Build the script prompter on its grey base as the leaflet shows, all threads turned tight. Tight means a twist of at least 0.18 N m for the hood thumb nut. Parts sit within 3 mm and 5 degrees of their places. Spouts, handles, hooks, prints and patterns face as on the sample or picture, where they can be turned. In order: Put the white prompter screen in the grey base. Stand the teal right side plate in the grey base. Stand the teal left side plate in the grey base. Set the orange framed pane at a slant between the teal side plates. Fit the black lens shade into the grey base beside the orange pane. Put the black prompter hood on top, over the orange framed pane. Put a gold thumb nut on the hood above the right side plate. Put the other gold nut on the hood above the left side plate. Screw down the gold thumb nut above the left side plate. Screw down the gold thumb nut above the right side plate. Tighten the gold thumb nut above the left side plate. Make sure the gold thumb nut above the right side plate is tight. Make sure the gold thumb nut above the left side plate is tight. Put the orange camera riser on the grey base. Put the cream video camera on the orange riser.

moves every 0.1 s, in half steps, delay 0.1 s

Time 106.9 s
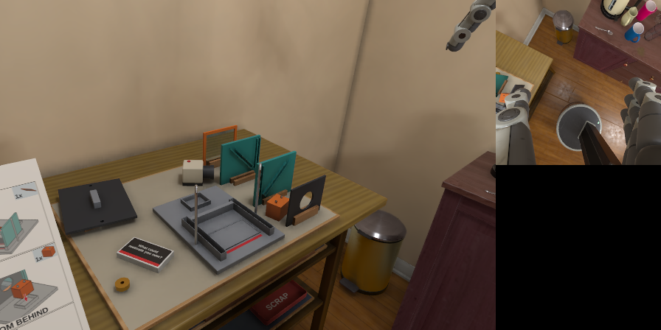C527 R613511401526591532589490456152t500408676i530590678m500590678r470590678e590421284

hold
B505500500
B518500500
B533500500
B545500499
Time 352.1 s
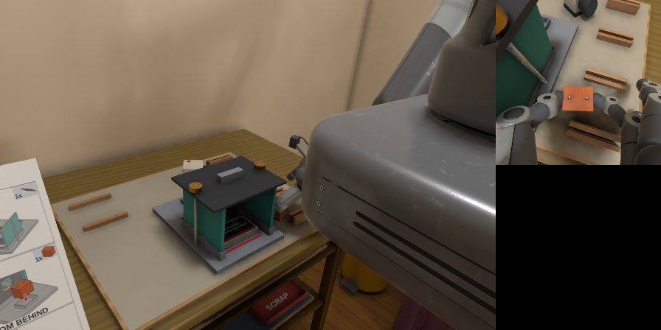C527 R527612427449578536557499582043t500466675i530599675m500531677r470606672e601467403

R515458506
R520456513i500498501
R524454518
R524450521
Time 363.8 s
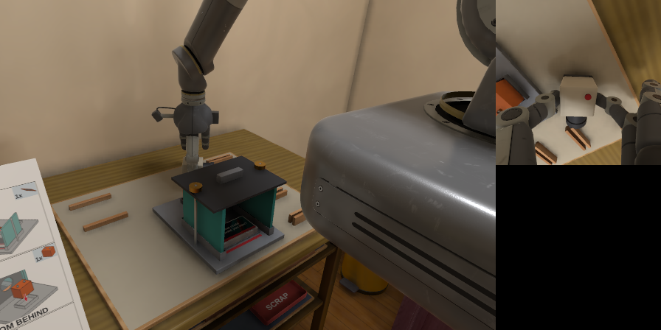C527 R470608463500600503494497600048t500462675i530608670m500534677r470608670e513472404

R509438439500562500500i500499500r500494503
R511452426500572500500
R513468420498574499500r500495503
R513476417498572499500i500495503r500495503
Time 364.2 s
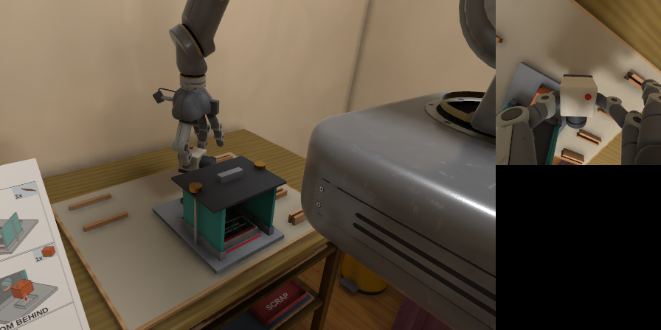C527 R472596449501600503540497591048t500462675i530607671m500534677r470601673e510455395

R511480423498564499500i500494504r500496502
R509488439498544499500
R507496460500524500500
R503500482500510500500i500501499r500499500
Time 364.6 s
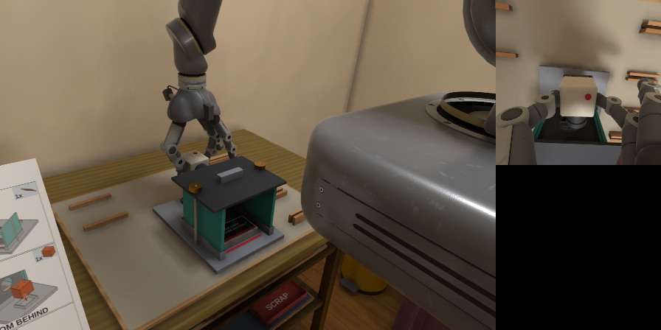C527 R474592433502600503575497566048t500462675i530601674m500534677r470597676e505443383

R500500497498502499500
R500500500i500501499r500498500
Ri500498501
R501500498
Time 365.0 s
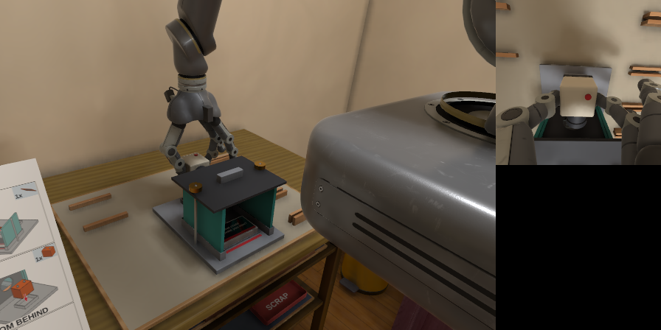C527 R474593433502600502576497565048t500462675i530602673m500534677r470594676e504444383

R506504489498500499500
R509508484496500499500
R507512488
R505512494
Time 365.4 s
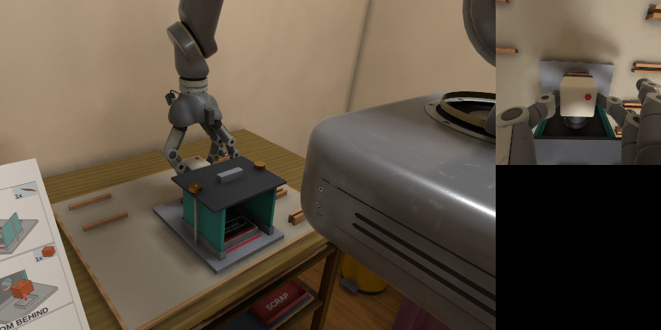C527 R476595430503600500576498565048t500462675i530600674m500534677r470594676e505444383

hold
hold
hold
R500500500
R500502500
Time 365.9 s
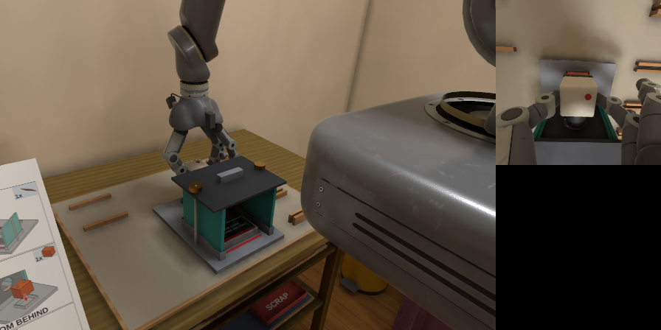C527 R476595430503600500576498565048t500462675i530600674m500534677r470594676e504445384

R500506500
R500508500
R500508500
R500508500e502506507
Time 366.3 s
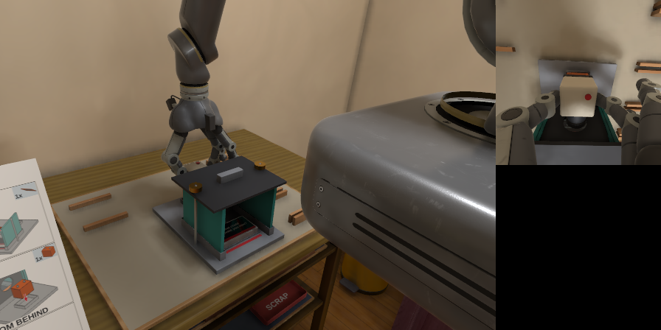C527 R476597430503600500576498565048t500462675i530600674m500534677r470594676e504446384

R500508500e502506507
R502504501e499506504
Re499504502
R500504500
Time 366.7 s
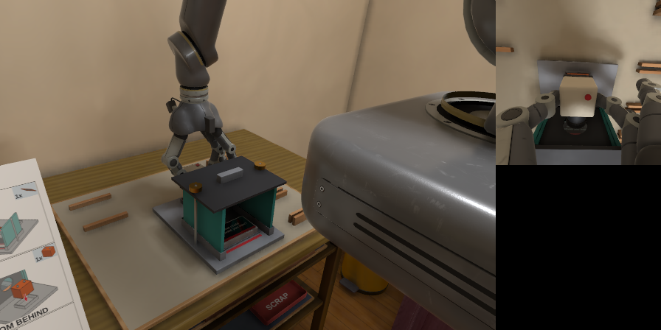C527 R476598430503600500576498565048t500462675i530600674m500534677r470594676e504447385

R500500500
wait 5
Rt500521495i500499500m500469490
Rt500509498m500486497
R502500501t500499500i500501500m500500501
Rt500498500m500502500
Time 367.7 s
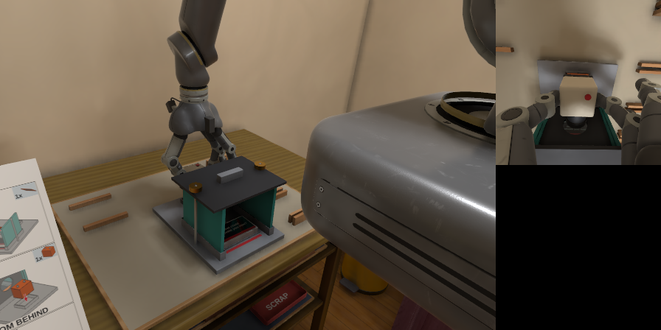C527 R476598430503600500576498565052t500460675i530601674m500535678r470594676e504446385

Rt500497500m500503500
Rt500497500i500499500m500504500
Rt500491500i500509494m500510500r500513494
Rt500493500i500516489r500520489
Ri500519487
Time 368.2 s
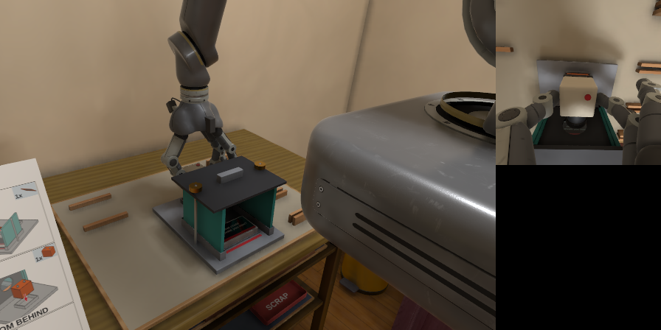C527 R476598430503600500576498565064t500455675i530605672m500542678r470601673e504446385

Ri500514489r500515489
Ri500509493r500512491
Ri500505496
R500498500r500505496
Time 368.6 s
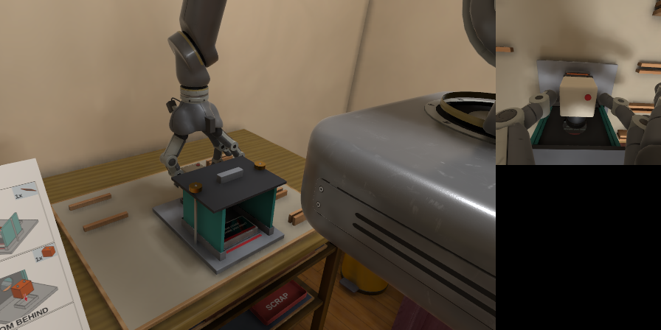C527 R476598430503600500576498565071t500452675i530623658m500546678r470621660e504446385

R498484503i500501499r500503498
R495466506
R492446507
R490432510
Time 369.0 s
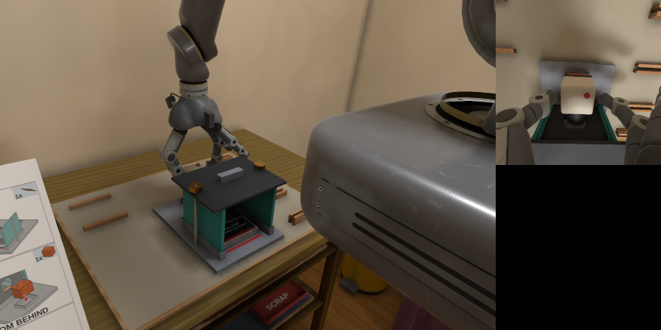C527 R475593431503600500576498565071t500452675i530624657m500546678r470625657e506442382

R490426513
R489426514
R489432512
R490444510
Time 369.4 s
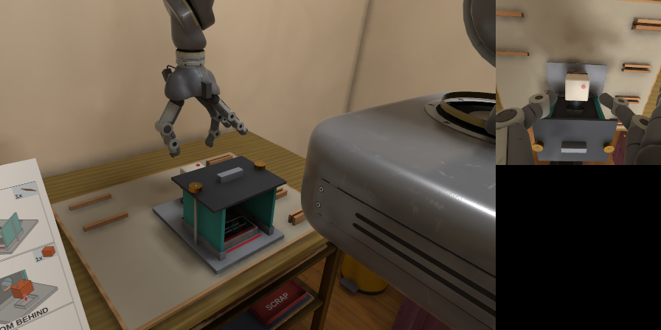C527 R473576434502600500576498565071t500452675i530625657m500546678r470625657e509434377

R495466506
R499488502
hold
hold
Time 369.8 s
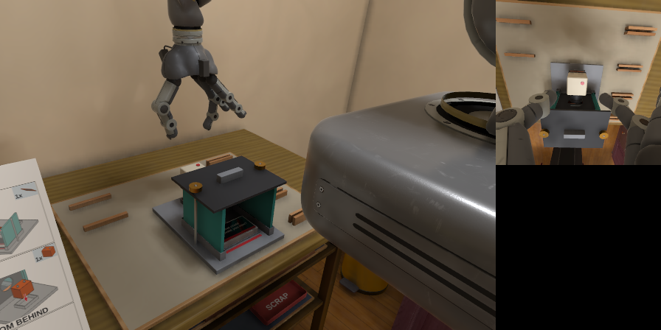C527 R472570435503600500576498565071t500452675i530625657m500546678r470625657e510432376

hold
hold
hold
hold
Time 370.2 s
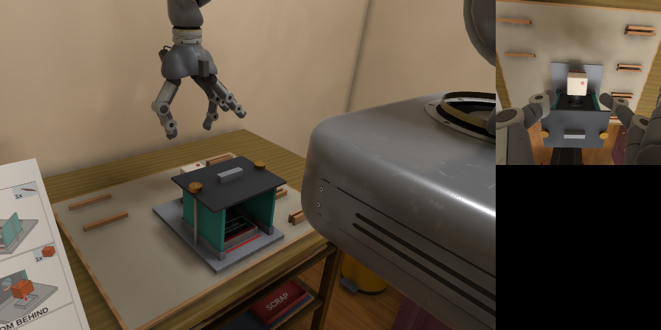C527 R472570435503600500576498565071t500452675i530625657m500546678r470625657e510432376

hold
hold
hold
hold
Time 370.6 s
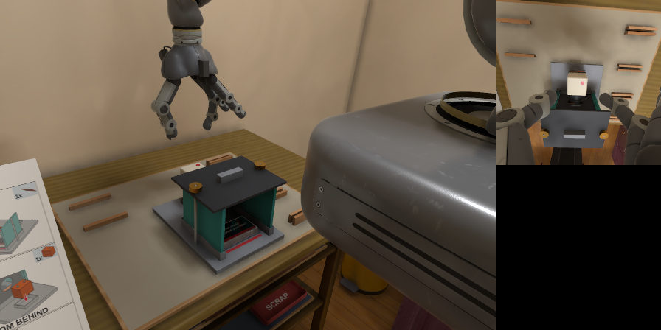C527 R472570435503600500576498565071t500452675i530625657m500546678r470625657e510432376

done
